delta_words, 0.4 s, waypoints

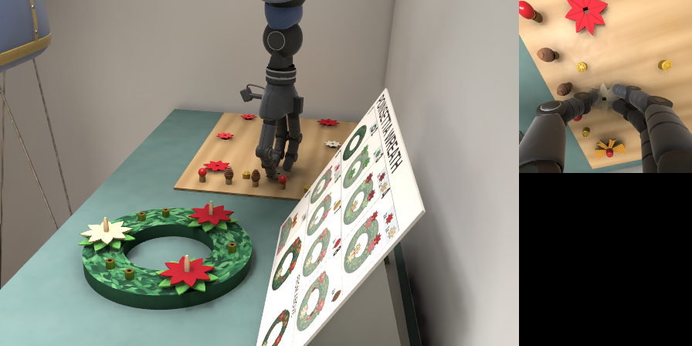R 51 444 1077, 0 100 0, 48 0 88, 21, tips 0 -22 176, 15 20 177, -15 22 177. Base. Camera 476, 1 40 92, 100 -3 0

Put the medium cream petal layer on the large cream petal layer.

R up 15 near 1 ccw 1 close 15t500505498i500497499m500496499 B500500500
